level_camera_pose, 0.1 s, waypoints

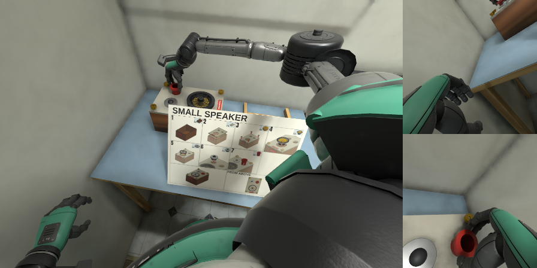R -103 400 591, 1 100 0, -64 1 77, 46, tips 15 16 124, 24 77 125, 6 77 125, -10 43 56, -22 42 51. L -340 531 97, -10 91 40, 20 41 -89, 46, tips 15 -17 124, 21 -77 125, 4 -77 125, -13 -77 121, -27 -79 109. Base. Head -35 48. Camera 570, 3 78 62, 100 -4 0
R474600398501600500436501577046t500500500i500500500m500500500r500500500l500500500 L415633274490591540520541411046t500500500i500500500m500500500r500500500l500500500 B500500500 E500500

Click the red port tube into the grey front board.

R474602398501600501436500577032t503523496i499488498m500488497l501499501 Li500499501m501500500 B500499500 E503500
